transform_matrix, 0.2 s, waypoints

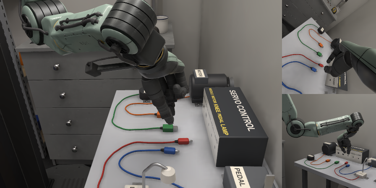R 479 -260 104, 27 -9 -96, 23 97 -2, 4, tips 20 39 148, 22 71 149, 8 53 90, -14 48 80. Base. Camera 439 -766 430, -4 88 -48, 100 2 -5
matrix: -0.934 0.232 0.270 0.479 0.217 0.972 -0.087 -0.260 -0.283 -0.023 -0.959 0.104; gripper: 0.004; thumb: 0.020 0.039 0.148; index: 0.022 0.071 0.149; middle: 0.008 0.053 0.090; ring: -0.014 0.048 0.080
base: 0.000 0.000 0.000

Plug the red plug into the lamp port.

matrix: -0.937 0.096 0.335 0.483 0.086 0.995 -0.044 -0.253 -0.337 -0.012 -0.941 0.085; gripper: 0.008; thumb: 0.019 0.037 0.149; index: 0.021 0.076 0.150
